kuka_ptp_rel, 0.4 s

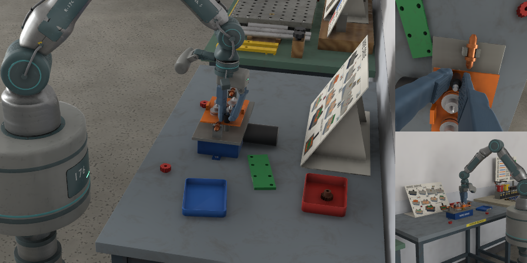R joints -22 32 104 0 44 -60, 526 202 113, -1 0 -100, -99 13 1, 16. Torso joints 209. Base. Camera 867 -1450 941, -22 86 -46, 97 25 2

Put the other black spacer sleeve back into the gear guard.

PTP_REL {A1 0.02, A2 -0.17, A3 0.03, A4 -0.02, A5 0.13, A6 0.00}
GRIP(28.4)
